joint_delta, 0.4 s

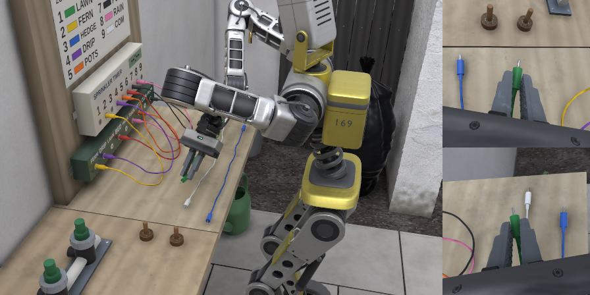R joints 113 18 -122 130 -96 102 0, 342 -187 109, 32 -63 -71, -94 -33 -12, 11. L joints 116 23 -128 131 -96 99 -2, 338 230 104, 24 67 -70, 96 -25 8, 11. Torso joints 412. Base. Camera -68 1314 909, 23 -82 -53, -96 -27 0

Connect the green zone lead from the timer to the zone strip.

R576433571514476473439489 L584565505566399470367489 T499 B500500500
